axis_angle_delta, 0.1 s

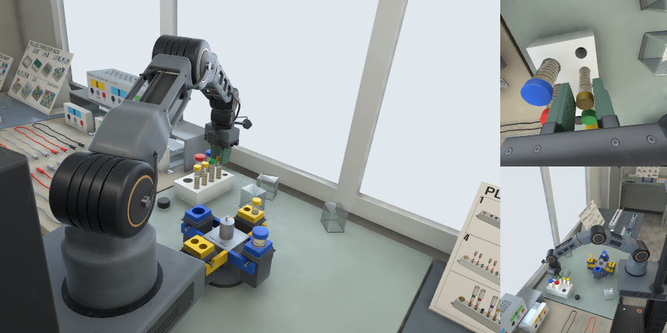R 630 123 120, 0 0 -100, -20 -98 -1, 25. Base. Camera -281 -369 591, 83 35 -43, 43 -90 9

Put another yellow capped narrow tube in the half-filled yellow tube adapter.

position: 0.0 0.0 0.0; rotation: 0.31 -0.95 0.09 0.1; gripper: 1.0
base: 0.0 0.0 0.0
